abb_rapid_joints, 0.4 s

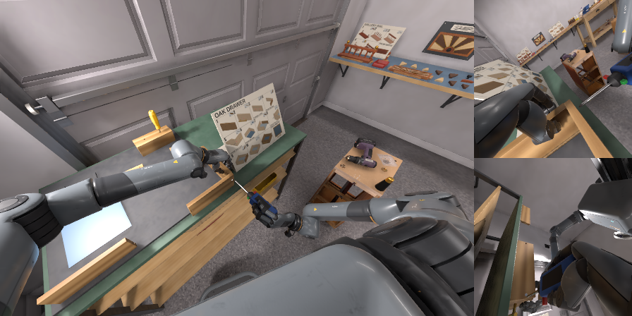R joints 8 67 -69 85 -148 -82 128, 353 -198 38, 90 42 7, -39 74 54, 35, tips 4 18 122, 25 65 124, 6 75 125, -14 66 121. L joints 64 35 -81 95 69 -30 6, 542 -116 76, 0 -16 -99, -34 93 -15, 11, tips 17 -35 122, 25 -63 126, 6 -62 126, -14 -62 122. Torso joints 723. Base. Camera 125 -29 635, 62 -22 -75, -33 -94 0
T_ROB_R: MoveAbsJ [8.1,66.9,-69.2,85.3,-148.1,-81.6,128.1], vmax, fine, tool0;
T_ROB_R: g_MoveTo 35.3;
T_ROB_R: Set_thumb [4.1,18.4,121.5];
T_ROB_R: Set_index [25.2,65.5,123.9];
T_ROB_R: Set_middle [5.6,75.0,124.7];
T_ROB_R: Set_ring [-14.3,66.5,120.7];
T_ROB_L: MoveAbsJ [64.4,35.0,-81.0,95.2,68.9,-30.3,6.0], vmax, fine, tool0;
T_ROB_L: g_MoveTo 11.0;
T_ROB_L: Set_thumb [17.1,-34.8,122.1];
T_ROB_L: Set_index [24.9,-62.6,125.7];
T_ROB_L: Set_middle [5.6,-62.0,125.7];
T_ROB_L: Set_ring [-13.9,-62.0,121.7];
Set_torso [722.9];
Set_base [0.0,0.0,0.0];

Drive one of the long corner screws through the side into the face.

T_ROB_R: MoveAbsJ [8.0,67.3,-69.2,86.0,-148.1,-81.2,127.8], vmax, fine, tool0;
T_ROB_R: g_MoveTo 20.5;
T_ROB_R: Set_thumb [17.1,64.6,104.3];
T_ROB_R: Set_index [23.7,42.7,114.6];
T_ROB_R: Set_middle [5.6,58.8,119.6];
T_ROB_R: Set_ring [-13.4,59.8,118.7];
T_ROB_L: MoveAbsJ [63.6,35.7,-81.3,95.8,67.7,-30.5,6.9], vmax, fine, tool0;
T_ROB_L: g_MoveTo 0.6;
T_ROB_L: Set_thumb [23.9,-74.2,99.4];
T_ROB_L: Set_index [22.2,-30.9,110.1];
T_ROB_L: Set_middle [5.6,-43.5,116.7];
T_ROB_L: Set_ring [-12.9,-50.7,116.9];
